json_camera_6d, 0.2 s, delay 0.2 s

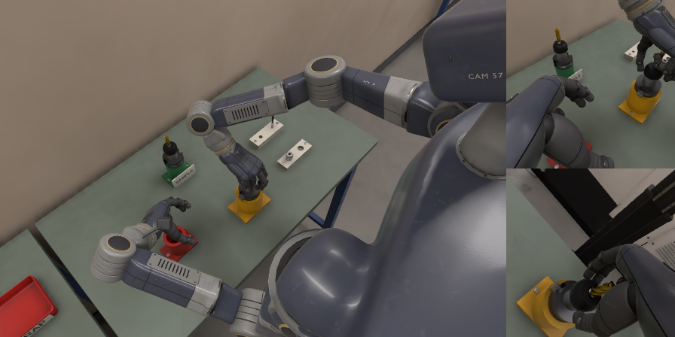R -12 31 974, 1 58 81, 89 36 -27, 45, tips 15 17 124, 24 77 125, 6 77 125, -10 40 66, -21 39 59. L -161 135 859, 56 33 76, 28 79 -55, 81, tips 15 1 124, 23 -95 126, 6 -94 126, -10 -41 66, -22 -39 59. Base. Camera 962, -1 -57 -82
{"right": {"position": [-0.012, 0.031, 0.974], "rotation": [0.455, -0.729, 0.512, 0.891, 0.364, -0.272], "gripper": 0.045, "thumb": [0.015, 0.017, 0.124], "index": [0.024, 0.077, 0.125], "middle": [0.006, 0.077, 0.125], "ring": [-0.010, 0.040, 0.066], "little": [-0.021, 0.039, 0.059]}, "left": {"position": [-0.161, 0.135, 0.859], "rotation": [0.783, -0.516, -0.348, 0.278, 0.790, -0.546], "gripper": 0.081, "thumb": [0.015, 0.001, 0.124], "index": [0.023, -0.095, 0.126], "middle": [0.006, -0.094, 0.126], "ring": [-0.010, -0.041, 0.066], "little": [-0.022, -0.039, 0.059]}, "base": [0.000, 0.000, 0.000]}

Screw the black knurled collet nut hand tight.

{"right": {"position": [-0.011, 0.030, 0.975], "rotation": [0.279, -0.787, 0.550, 0.960, 0.220, -0.172], "gripper": 0.023, "thumb": [0.016, 0.029, 0.123], "index": [0.023, 0.070, 0.124], "middle": [0.006, 0.070, 0.124], "ring": [-0.010, 0.040, 0.065], "little": [-0.021, 0.039, 0.058]}, "left": {"position": [-0.161, 0.134, 0.859], "rotation": [0.783, -0.516, -0.348, 0.278, 0.791, -0.545], "gripper": 0.081, "thumb": [0.015, 0.001, 0.124], "index": [0.023, -0.095, 0.125], "middle": [0.006, -0.094, 0.126], "ring": [-0.010, -0.041, 0.066], "little": [-0.022, -0.039, 0.059]}, "base": [0.000, 0.000, 0.000]}
